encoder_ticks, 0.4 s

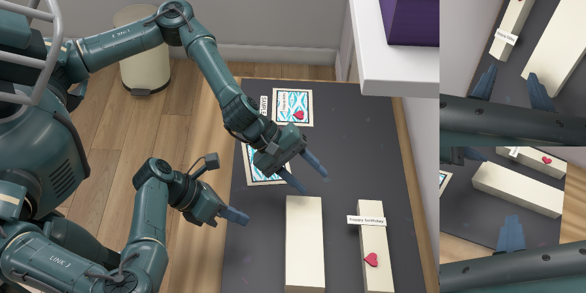R joints 105 37 -103 131 -136 82 70, 477 -95 952, 79 5 -62, 34 -87 37, 0. L joints 105 21 -106 90 -121 50 0, 626 5 958, 71 -27 -65, -70 -17 -70, 48. Torso joints 297. Base. Camera 440 -876 1898, 0 72 -69, 100 0 -1
3238,2469,877,3534,498,2983,2839,0,3237,2287,844,3071,669,2618,2042,48,297,0,0,2048

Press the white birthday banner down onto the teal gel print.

3211,2569,919,3551,512,2963,2945,0,3230,2092,801,2856,684,2676,1923,48,297,0,0,2048
